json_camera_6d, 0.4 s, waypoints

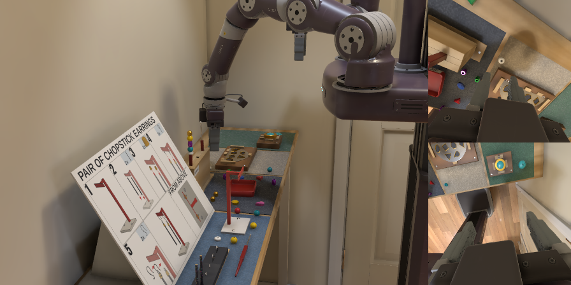R 283 -290 1687, 3 95 32, 23 -32 92, 94. L -1 7 1582, -2 94 35, -8 -35 93, 34. Base. Camera 1389, -2 -95 -31
{"right": {"position": [0.283, -0.290, 1.687], "rotation": [-0.973, -0.047, 0.228, 0.231, -0.316, 0.920], "gripper": 0.094}, "left": {"position": [-0.001, 0.007, 1.582], "rotation": [-0.997, 0.012, -0.078, -0.077, -0.354, 0.932], "gripper": 0.034}, "base": [0.000, 0.000, 0.000]}

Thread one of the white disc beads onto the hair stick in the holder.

{"right": {"position": [0.283, -0.290, 1.687], "rotation": [-0.973, -0.047, 0.228, 0.231, -0.316, 0.920], "gripper": 0.094}, "left": {"position": [-0.013, 0.034, 1.596], "rotation": [-0.998, 0.001, 0.067, 0.064, -0.316, 0.947], "gripper": 0.034}, "base": [0.000, 0.000, 0.000]}
